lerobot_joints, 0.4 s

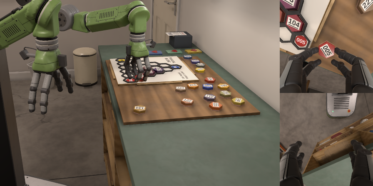R joints 7 -38 75 80 110 160 12, 392 -238 147, 0 0 -100, 0 100 0, 126, tips 18 -74 147, 18 74 147, -18 74 147, -18 -74 147. L joints 0 -11 59 55 134 130 -82, 507 195 73, 1 -1 -100, 81 -58 1, 39, tips 18 28 147, 18 -27 147, -18 -22 146, -18 22 145. Torso joints 792. Base. Camera 902 -1003 554, -28 87 -40, 95 31 2
{"right_j1.pos": 7.5, "right_j2.pos": -38.4, "right_j3.pos": 75.2, "right_j4.pos": 80.1, "right_j5.pos": 109.8, "right_j6.pos": 159.7, "right_j7.pos": 12.2, "right_grip.pos": 100, "right_thumb_x.pos": 18.4, "right_thumb_y.pos": -73.8, "right_thumb_z.pos": 146.7, "right_index_x.pos": 18.4, "right_index_y.pos": 73.6, "right_index_z.pos": 146.7, "right_middle_x.pos": -18.4, "right_middle_y.pos": 73.6, "right_middle_z.pos": 146.7, "right_ring_x.pos": -18.4, "right_ring_y.pos": -73.6, "right_ring_z.pos": 146.7, "left_j1.pos": -0.1, "left_j2.pos": -10.7, "left_j3.pos": 59.0, "left_j4.pos": 55.5, "left_j5.pos": 133.7, "left_j6.pos": 129.5, "left_j7.pos": -82.0, "left_grip.pos": 31, "left_thumb_x.pos": 18.4, "left_thumb_y.pos": 27.5, "left_thumb_z.pos": 146.8, "left_index_x.pos": 18.4, "left_index_y.pos": -27.0, "left_index_z.pos": 146.6, "left_middle_x.pos": -18.4, "left_middle_y.pos": -21.8, "left_middle_z.pos": 145.5, "left_ring_x.pos": -18.4, "left_ring_y.pos": 21.8, "left_ring_z.pos": 145.5, "t1.pos": 792.0, "forward.pos": 0.0, "left.pos": 0.0, "turn_left.pos": 0.0}

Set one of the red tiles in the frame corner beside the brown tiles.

{"right_j1.pos": 7.5, "right_j2.pos": -38.3, "right_j3.pos": 75.1, "right_j4.pos": 80.1, "right_j5.pos": 109.8, "right_j6.pos": 159.6, "right_j7.pos": 12.3, "right_grip.pos": 100, "right_thumb_x.pos": 18.4, "right_thumb_y.pos": -73.8, "right_thumb_z.pos": 146.7, "right_index_x.pos": 18.4, "right_index_y.pos": 73.6, "right_index_z.pos": 146.7, "right_middle_x.pos": -18.4, "right_middle_y.pos": 73.6, "right_middle_z.pos": 146.7, "right_ring_x.pos": -18.4, "right_ring_y.pos": -73.6, "right_ring_z.pos": 146.7, "left_j1.pos": 7.4, "left_j2.pos": -20.9, "left_j3.pos": 59.9, "left_j4.pos": 66.5, "left_j5.pos": 130.6, "left_j6.pos": 133.8, "left_j7.pos": -61.2, "left_grip.pos": 19, "left_thumb_x.pos": 18.4, "left_thumb_y.pos": 24.3, "left_thumb_z.pos": 146.1, "left_index_x.pos": 18.4, "left_index_y.pos": -21.9, "left_index_z.pos": 145.6, "left_middle_x.pos": -18.4, "left_middle_y.pos": -21.4, "left_middle_z.pos": 145.4, "left_ring_x.pos": -18.4, "left_ring_y.pos": 21.4, "left_ring_z.pos": 145.4, "t1.pos": 792.1, "forward.pos": 0.0, "left.pos": 0.0, "turn_left.pos": 0.0}
